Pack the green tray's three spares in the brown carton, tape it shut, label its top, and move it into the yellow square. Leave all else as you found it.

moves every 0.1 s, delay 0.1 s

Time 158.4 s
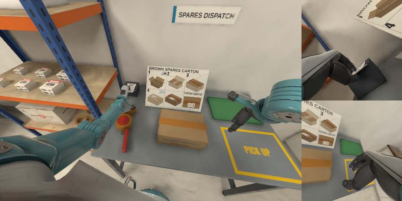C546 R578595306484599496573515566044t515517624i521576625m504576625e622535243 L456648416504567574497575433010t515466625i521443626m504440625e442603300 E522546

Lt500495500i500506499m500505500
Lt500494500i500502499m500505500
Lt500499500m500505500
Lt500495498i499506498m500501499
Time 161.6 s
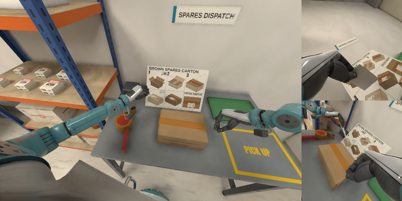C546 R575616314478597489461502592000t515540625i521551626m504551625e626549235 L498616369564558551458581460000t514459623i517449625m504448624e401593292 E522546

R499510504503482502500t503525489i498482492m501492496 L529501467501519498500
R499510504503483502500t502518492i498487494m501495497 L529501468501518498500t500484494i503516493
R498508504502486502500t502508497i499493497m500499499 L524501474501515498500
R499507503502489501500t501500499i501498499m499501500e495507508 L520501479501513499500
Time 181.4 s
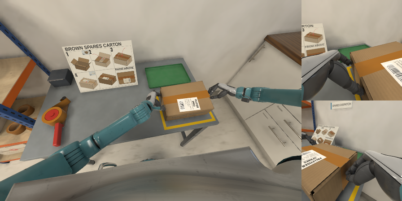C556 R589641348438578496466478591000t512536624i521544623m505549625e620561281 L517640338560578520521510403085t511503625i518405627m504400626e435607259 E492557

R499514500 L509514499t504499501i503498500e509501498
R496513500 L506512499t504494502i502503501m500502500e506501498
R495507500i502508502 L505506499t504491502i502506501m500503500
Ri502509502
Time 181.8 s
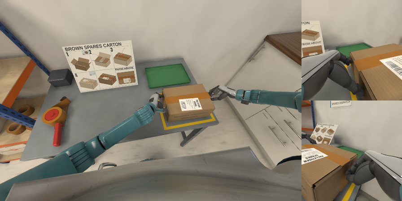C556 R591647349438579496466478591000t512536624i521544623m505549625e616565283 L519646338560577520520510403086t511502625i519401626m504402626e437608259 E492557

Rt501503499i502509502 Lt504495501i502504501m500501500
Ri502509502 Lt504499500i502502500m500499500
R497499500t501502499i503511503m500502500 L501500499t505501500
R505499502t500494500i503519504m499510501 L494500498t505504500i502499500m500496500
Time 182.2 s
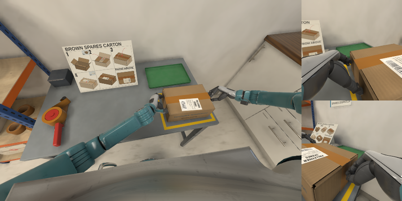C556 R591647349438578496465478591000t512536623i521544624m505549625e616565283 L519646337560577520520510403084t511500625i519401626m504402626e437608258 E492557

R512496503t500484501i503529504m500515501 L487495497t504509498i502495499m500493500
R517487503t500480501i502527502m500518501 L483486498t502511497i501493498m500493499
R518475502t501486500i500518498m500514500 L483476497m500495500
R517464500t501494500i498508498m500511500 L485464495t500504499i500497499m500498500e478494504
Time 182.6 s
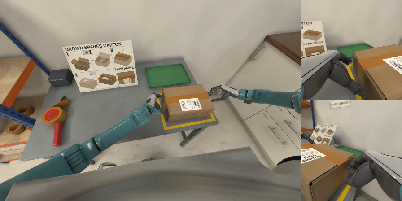C556 R596643350438578495466478591034t513520624i524572628m504566626e617564283 L513642336560577520520510403096t515510624i521396625m504395625e430608257 E492557

R515457497t501499500 L487457492e479493506
R513454492t501501500i499500499 L491454488e484494506
R511453488i499499500 L493454485e489495505
R511453486t501501500 L495453484e493494507
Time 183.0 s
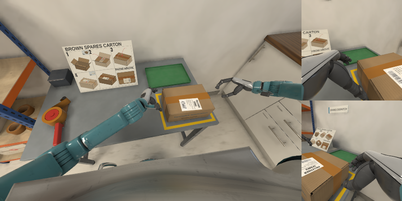C556 R602625348438578496466478591043t514517624i522576626m504574626e627550274 L509624332560577521520510403096t515512623i521394624m504394625e423605259 E492557

R509460488 L496461486e496495507
R504479493 L498478493e499497505
R501494499t501501500i500499499 L500494498e500499502
R500500501
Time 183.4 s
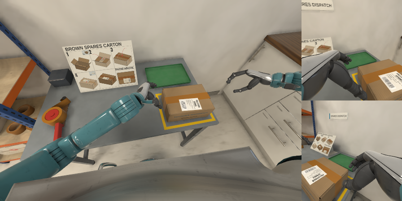C556 R605612344438578496466478591042t515518624i522575626m504575626e630545266 L507611328560577520520510403096t515512623i521394624m504394625e422604261 E492557

hold
hold
hold
L501499501
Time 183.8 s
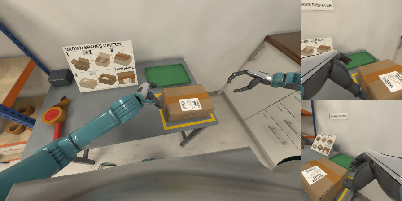C556 R605612344437578496466478591041t515519624i522575625m504575626e630545266 L507611327560577520520510403096t515512623i521394624m504394625e422604261 E492557

hold
hold
hold
hold
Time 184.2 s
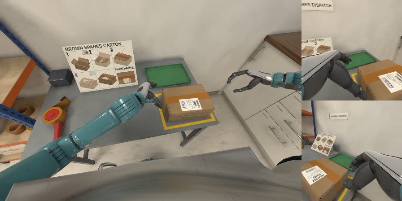C556 R605612344437578495466478591041t515519624i522575625m504575626e630545266 L507611328560577520520510403096t515512623i521394624m504394625e422604262 E492557

hold
hold
hold
hold
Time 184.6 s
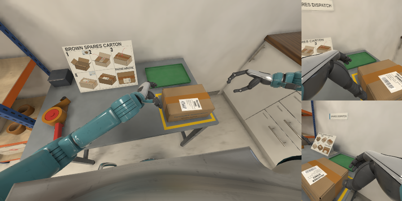C556 R605612344437578495466478591041t515519624i522575625m504575626e630545266 L507611328560577520520510403096t515512623i521394624m504394625e422604262 E492557

hold
hold
hold
hold
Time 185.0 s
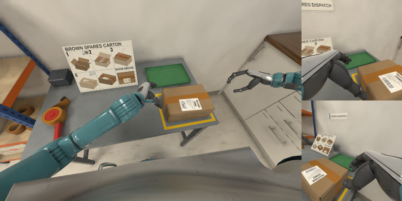C556 R605612344437578495466478591041t515519624i522575625m504575626e630545266 L507611328560577520520510403096t515512623i521394624m504394625e422604262 E492557

done
